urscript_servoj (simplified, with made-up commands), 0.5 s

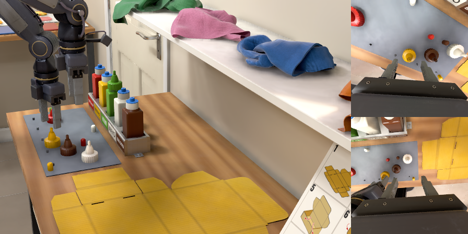R joints -16 20 -6 106 -21 60 22, 423 -183 198, 0 0 -100, 0 -100 0, 60. L joints -61 53 -31 105 14 40 47, 373 -44 82, 0 0 -100, 34 -94 0, 60. Torso joints 570. Base. Camera 160 -1517 678, 35 86 -37, 93 -38 0
right: servoj([-0.2865, 0.3520, -0.1133, 1.8477, -0.3609, 1.0411, 0.3799])
right: rq_move(116)
left: servoj([-1.0674, 0.9240, -0.5425, 1.8317, 0.2408, 0.7024, 0.8169])
left: rq_move(117)
set_torso([0.570])
set_base([0.000, 0.000, 0.0000])

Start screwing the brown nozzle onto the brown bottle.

left: servoj([-1.0062, 1.0221, -0.4913, 1.8400, 0.2699, 0.5839, 0.7914])
set_base([0.000, 0.000, 0.0001])
